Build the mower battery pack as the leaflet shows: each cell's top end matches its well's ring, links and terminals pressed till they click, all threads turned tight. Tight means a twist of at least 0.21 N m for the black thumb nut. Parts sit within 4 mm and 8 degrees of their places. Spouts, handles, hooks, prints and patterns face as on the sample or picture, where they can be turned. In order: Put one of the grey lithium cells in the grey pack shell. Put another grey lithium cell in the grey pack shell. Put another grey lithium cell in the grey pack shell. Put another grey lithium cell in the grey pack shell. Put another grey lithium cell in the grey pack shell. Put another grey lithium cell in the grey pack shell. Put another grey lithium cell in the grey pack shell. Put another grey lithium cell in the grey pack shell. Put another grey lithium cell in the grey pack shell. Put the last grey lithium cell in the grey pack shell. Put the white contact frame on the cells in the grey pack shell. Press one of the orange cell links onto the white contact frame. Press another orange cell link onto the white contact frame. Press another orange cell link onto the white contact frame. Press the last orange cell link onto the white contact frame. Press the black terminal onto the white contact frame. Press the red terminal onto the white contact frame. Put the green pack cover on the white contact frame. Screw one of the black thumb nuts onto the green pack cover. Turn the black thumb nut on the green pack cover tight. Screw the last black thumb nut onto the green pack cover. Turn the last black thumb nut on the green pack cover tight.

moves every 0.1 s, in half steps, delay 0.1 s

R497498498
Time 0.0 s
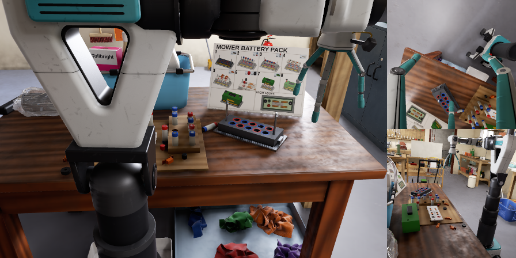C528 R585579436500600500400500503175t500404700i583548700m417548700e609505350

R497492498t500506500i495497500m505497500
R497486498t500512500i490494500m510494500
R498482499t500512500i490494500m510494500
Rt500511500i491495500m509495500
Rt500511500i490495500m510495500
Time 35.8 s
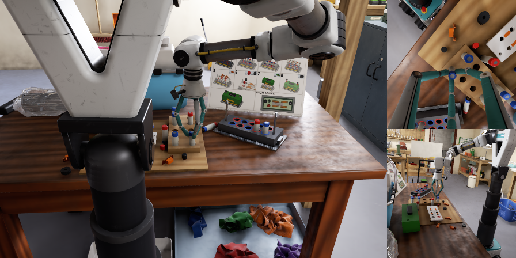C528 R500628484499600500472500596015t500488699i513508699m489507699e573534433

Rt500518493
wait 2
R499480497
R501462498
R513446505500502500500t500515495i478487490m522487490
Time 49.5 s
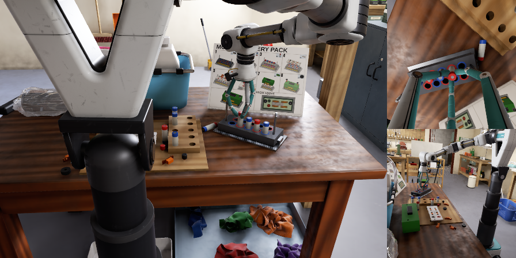C528 R545624514501600504483496599014t500489699i512508699m487508699e581525430

R498510499
R499510497
R498510496
R498508496
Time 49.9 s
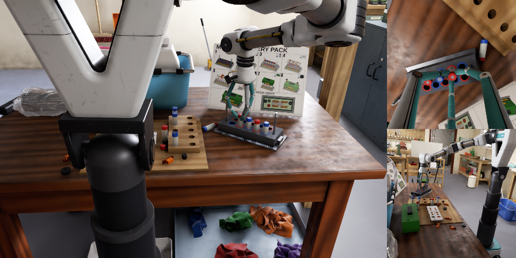C528 R545626514501600504483496599014t500489699i512508699m487508699e580526430

hold
R498500499
hold
hold
Rt500513496i480490492m521489491
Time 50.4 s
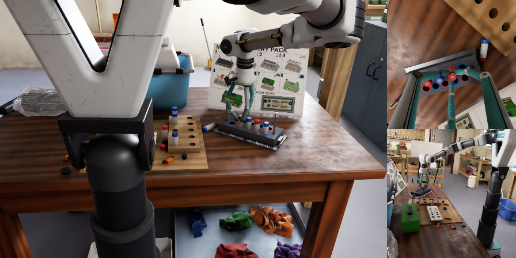C528 R545627514501600504483496599014t500489699i512508699m487508699e580527430

Rt500504499i493497498m507496498
Rt500499500i501500500m499500500
Rt500499500i501501500m499501500
Rt500498500i501501500m499501500
Rt500498500i502501500m499501500
Rt500493500i505503500m496502500
Ri505502500
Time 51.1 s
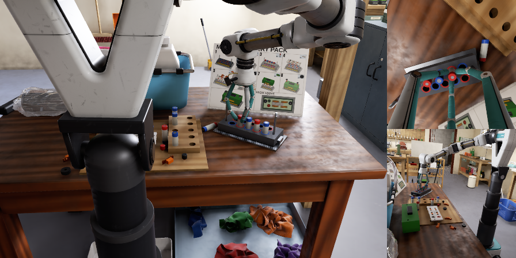C528 R545627514501600504483496599021t500485699i515510699m484509700e580527430

Rt500495500i502501500
hold
R499494497
R499480497
R499460497
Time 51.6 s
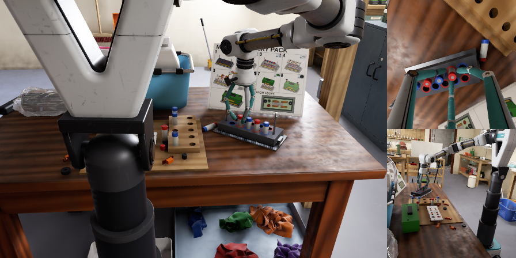C528 R545627514501600504483496599030t500479699i519511699m481511700e580527430

R497432498
R491410499e516462500
R459404503e504460514
R422414507497498501500
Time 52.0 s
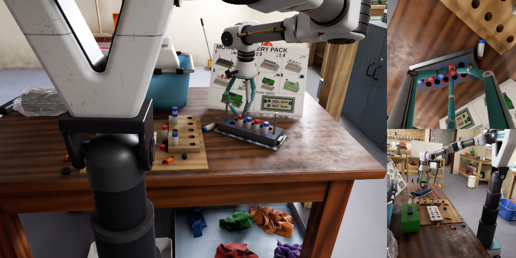C528 R545619514501600504483496599030t500479699i518511699m481511700e582523430

R380452515
R352488519
R337518520497500501500
R332530522497500501500e393530567
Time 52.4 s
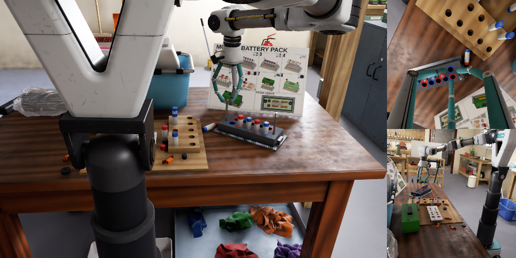C528 R530610516501600503483497598030t500479699i518511699m481511700e576521436

R333534520497500501500e385528565
R333534520497498501500e378526561
R343532519e375528554
R358532516497498501500e380526543
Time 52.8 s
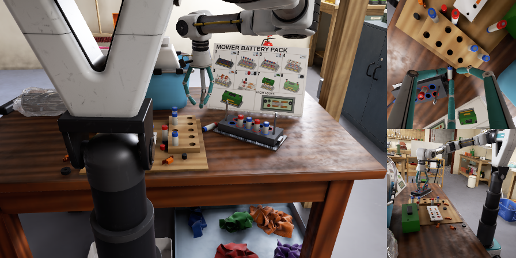C528 R503615520500600501483499598030t500479699i518511699m481511700e558525447

R393532511e406522526
R429532507e434518514
R464524502
R486512501502500501500
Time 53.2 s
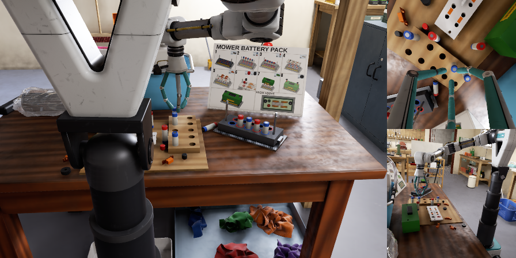C528 R484621522500600500482501598030t500479699i518511699m481511700e541529453

hold
hold
R498498496
hold
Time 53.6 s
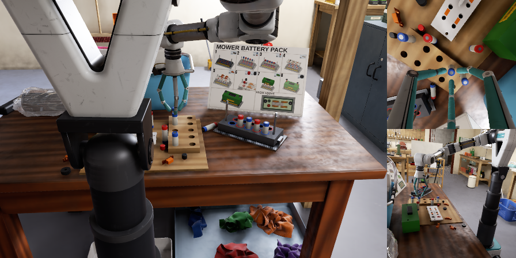C528 R482622523500600500482500598030t500479699i518511699m481511700e540530453

hold
hold
R499508497
R499520497500502500500
R499528497
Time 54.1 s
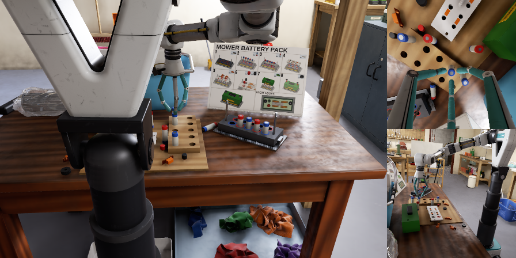C528 R482623522500600500482500598030t500479699i518511699m481511700e540530453

R497530498
R497520498
hold
hold
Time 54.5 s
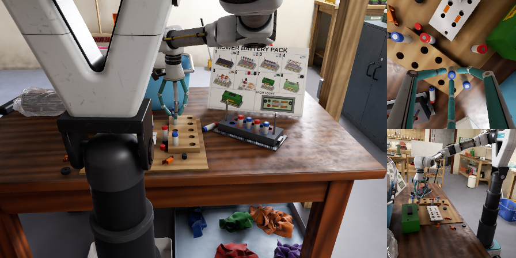C528 R482628522500600500483500598030t500479699i518511699m481511700e538532452

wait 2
R499498497
R501498498
hold
R501498498
hold
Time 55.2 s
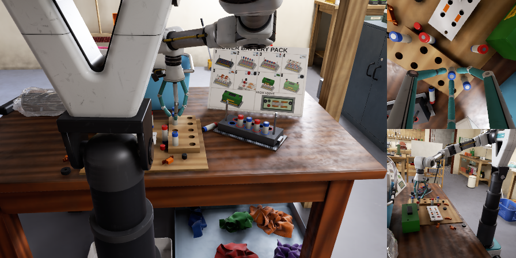C528 R482628522500600500483500598030t500479699i518511699m481511700e538533452

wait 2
Rt500504500i497497500m505497499
hold
Rt500504500i497498500m504497500
Rt500504500i496498500m503498500
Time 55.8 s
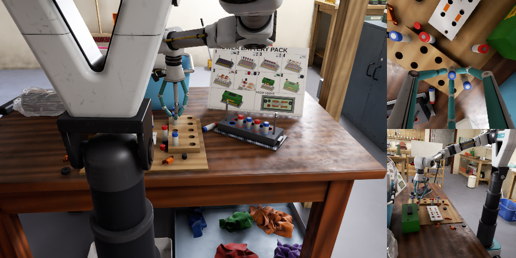C528 R482628522500600500483500598024t500482699i516509699m485509699e538533452

Rt500504500m503498500
Rt500504500i496498500m504498500
Rt500503499i495497498m505497498
Rt500510496i486492494m515492494
Rt500518493i477487489m524487489
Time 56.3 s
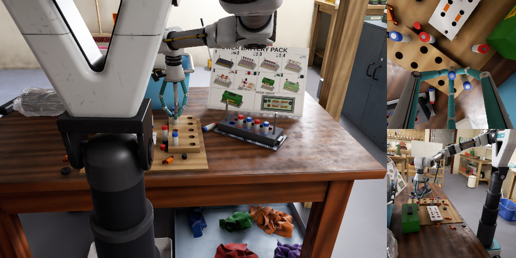C528 R482628522500600500483500598018t500485700i514508700m487507700e538533452

Rt500519492i475486488m525486488
Rt500518493
Ri476486489m525485488
hold
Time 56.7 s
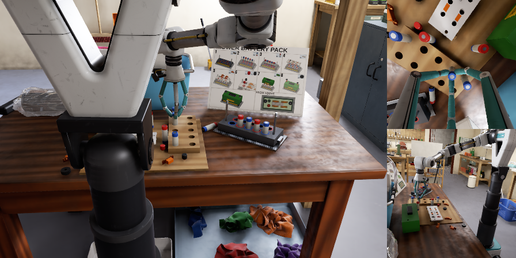C528 R483628522500600500483500598015t500487698i513507699m488507699e538533452

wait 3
R497496498
hold
hold
R499480497
R499464497
R499444497
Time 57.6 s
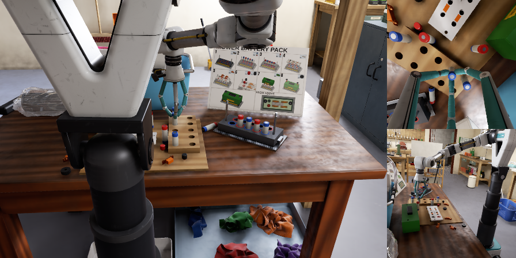C528 R482628522500600500483500598015t500487698i513507699m488507699e538533452

R499430497t500517494i475487489
R501408498
R511392497e532450509
R546390497498498499500e556442500
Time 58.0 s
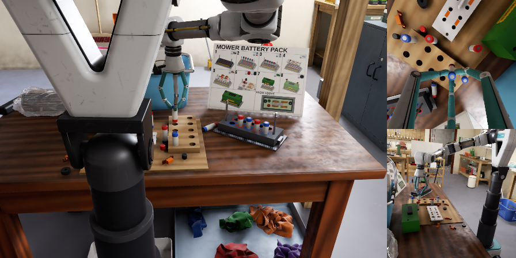C528 R482620522500600500483500598015t500487698i512507699m488507699e542529453

R586404492498496499500
R622428490
R643448489500494500500
R653462488
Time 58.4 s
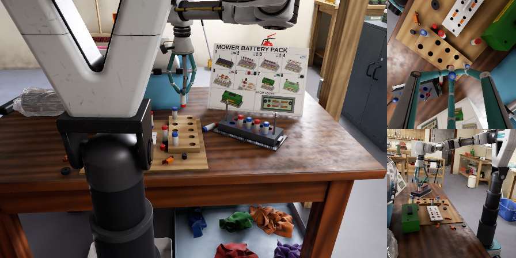C528 R493602522500600500481500598015t500487698i512508699m488507699e553520451

R656466487500494500500e598474448
R656470487500494500500e589474448
R650480489e580476447
R632518489498496499500e558498453
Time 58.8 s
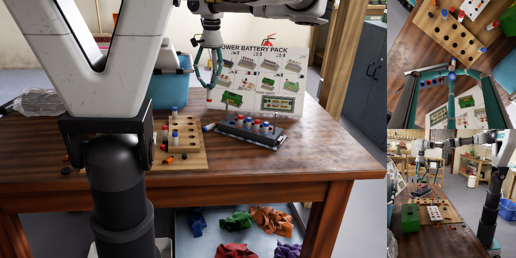C528 R519597520500600500478499598015t500487698i512508699m488507699e569516443

R603562491e535516465
R562598493498498499500t500516494m526485487
R530610497
R508596498
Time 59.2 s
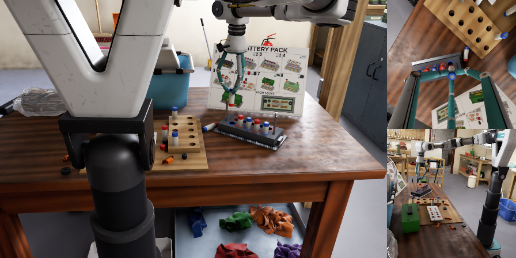C528 R537604519499600500476500597015t500487698i512508699m488507699e577517437

R499570497
R498540496
R498518496
hold
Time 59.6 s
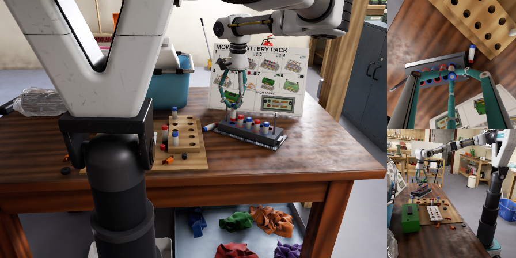C528 R539617519500600499476501597015t500487698i512507699m488507699e574523437

hold
hold
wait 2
R497498498503500499500
R495502497507500500500
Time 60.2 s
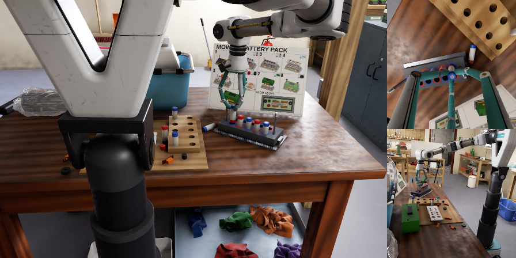C528 R539618519500600500476500597015t500487698i512507699m488507699e574524437

R496506495507500500500
R496510495
R498510496
R497510498503500499500
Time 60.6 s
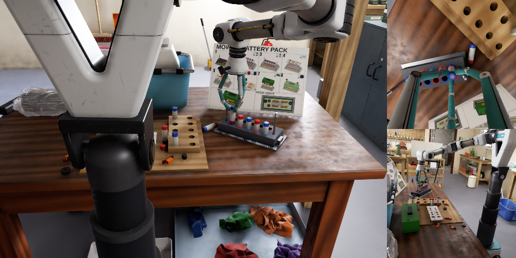C528 R538620519500600503476497597015t500487698i512507699m488507699e575525435

R498510499
R498510499
R499510497
R497512498
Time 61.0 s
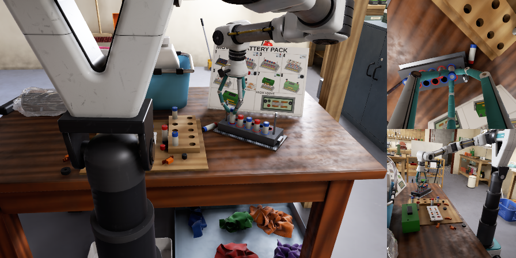C528 R538622519500600504476496597015t500487698i512507699m488507699e575526435

R498512496
R497512498
R498510499
R498510499
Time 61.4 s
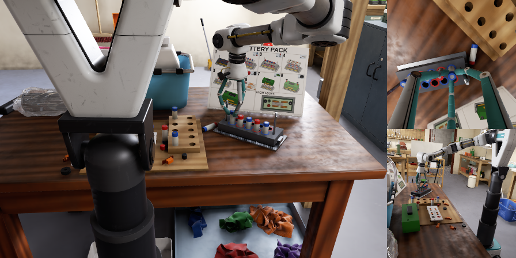C528 R538625519500600504476496597015t500487698i512507699m488507699e575527435

R498510499
R498510496
R498508496
hold
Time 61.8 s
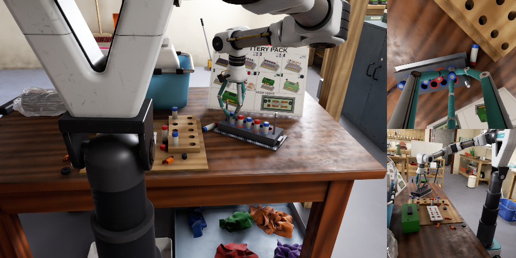C528 R538627519500600504476496597015t500487698i512507699m488507699e574528435

R498500499
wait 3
Rt500508498i487494496m514493495
Rt500501500i500500501m500500501
Rt500499500i501500500m499500500
Rt500499500i501501500m499501500
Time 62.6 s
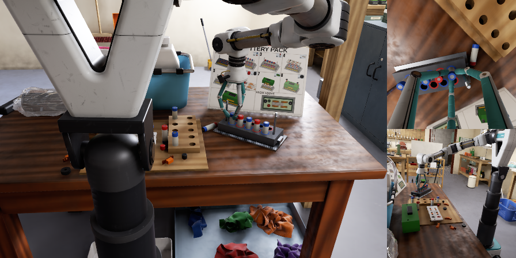C528 R538627519500600504476496597017t500486698i514508700m487508700e574528435

Rt500498499i501501499m499501499
Rt500498499i502501499m498501499
Rt500496500i503501500m497501500
Ri502501500m497502500
